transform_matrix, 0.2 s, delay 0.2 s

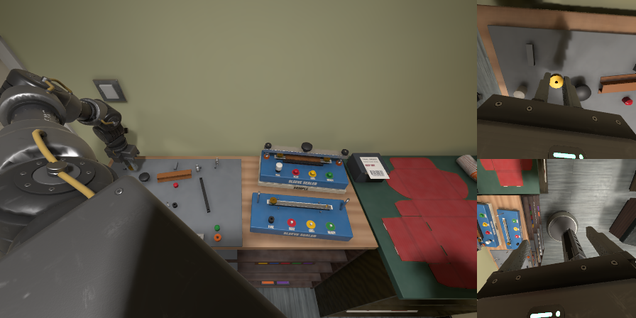R 371 -289 1365, 0 0 -100, -61 -79 0, 110. L 255 767 901, 1 0 -100, 50 -87 0, 24. Head 40 49. Camera 111 51 1600, 51 42 -75, 64 -77 0
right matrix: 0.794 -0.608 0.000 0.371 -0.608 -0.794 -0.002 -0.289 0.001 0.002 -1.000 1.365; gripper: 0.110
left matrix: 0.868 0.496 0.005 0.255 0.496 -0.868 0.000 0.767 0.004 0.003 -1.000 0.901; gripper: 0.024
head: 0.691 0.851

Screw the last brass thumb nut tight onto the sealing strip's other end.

right matrix: 0.794 -0.608 0.000 0.370 -0.608 -0.794 -0.001 -0.290 0.001 0.001 -1.000 1.365
left matrix: 0.699 0.715 0.001 0.298 0.715 -0.699 -0.001 0.676 0.000 0.001 -1.000 0.932; gripper: 0.018
